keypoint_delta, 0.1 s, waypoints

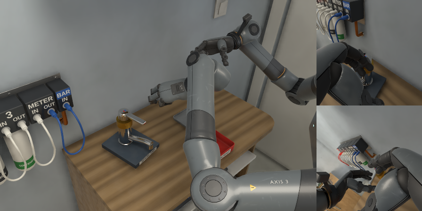R 178 462 852, -32 26 -91, -93 9 36, 96, tips 17 -13 122, 29 106 124, 6 107 125, -18 107 121. L 36 566 784, -13 81 57, 97 0 22, 56, tips 17 -11 124, 27 -82 125, 6 -83 124, -13 -40 67. Base. Camera 796, 1 61 79, 100 -2 0

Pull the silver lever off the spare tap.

R501500500500499500500499500 L500499500498500499506501501t500500500i500500500m500500500r500500498 B524501557
